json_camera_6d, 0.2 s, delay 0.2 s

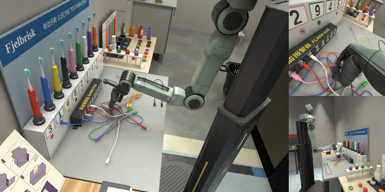R -194 56 1220, -40 84 36, -3 -40 92, 0, tips 23 41 128, 25 66 130, 8 54 76, -14 52 67. Base. Camera 844, 11 -79 -60
{"arm": {"position": [-0.194, 0.056, 1.220], "rotation": [-0.917, -0.354, -0.184, -0.029, -0.402, 0.915], "gripper": 0.000, "thumb": [0.023, 0.041, 0.128], "index": [0.025, 0.066, 0.130], "middle": [0.008, 0.054, 0.076], "ring": [-0.014, 0.052, 0.067]}, "base": [0.000, 0.000, 0.000]}

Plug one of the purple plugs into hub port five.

{"arm": {"position": [-0.232, 0.046, 1.249], "rotation": [-0.887, -0.462, 0.003, 0.176, -0.332, 0.927], "gripper": 0.000, "thumb": [0.024, 0.051, 0.124], "index": [0.027, 0.056, 0.125], "middle": [0.008, 0.054, 0.077], "ring": [-0.014, 0.052, 0.067]}, "base": [0.000, 0.000, 0.000]}
